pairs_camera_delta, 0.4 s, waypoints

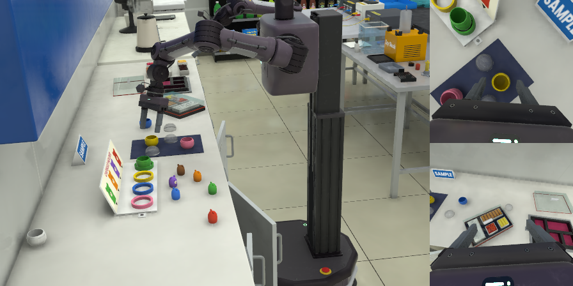R -105 -416 2440, -70 70 14, -28 -46 84, 110. L -244 -58 2053, -16 98 12, -78 -20 59, 67. Base. Camera 1664, -6 -92 -39

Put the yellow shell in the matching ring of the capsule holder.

R: position x=+0 y=+0 z=-1 rotation rx=+0.1 ry=+0.0 rz=+0.0 | L: position x=+2 y=+38 z=+18 rotation rx=+0.0 ry=-1.2 rz=-0.5 | base forward=+0 left=+0 turn_left=+0.0
